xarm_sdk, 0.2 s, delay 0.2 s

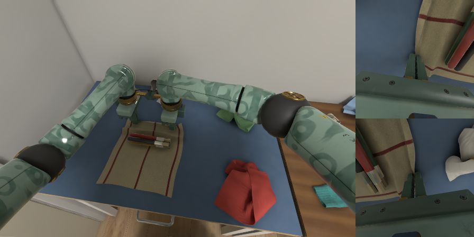R 531 21 793, 0 0 -100, 98 -17 0, 5. L 557 169 793, 0 0 -100, -99 16 0, 2. Base. Head 0 52. Camera 165 0 1307, 62 0 -79, 0 -100 0
right.set_servo_cartesian([530.7, 21.3, 793.2, 179.8, 0.0, 80.0])
right.set_gripper_position(36)
left.set_servo_cartesian([556.9, 168.7, 793.0, -180.0, 0.0, -99.2])
left.set_gripper_position(14)
base.move(0.0, 0.0, 0.0)
head.move(0.1, 52.0)

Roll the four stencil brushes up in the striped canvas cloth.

right.set_servo_cartesian([530.0, 21.3, 802.6, 176.3, -0.1, 80.0])
right.set_gripper_position(25)
left.set_servo_cartesian([556.5, 168.8, 802.2, -177.1, -0.5, -99.2])
left.set_gripper_position(22)
base.move(0.0, -0.1, 0.0)
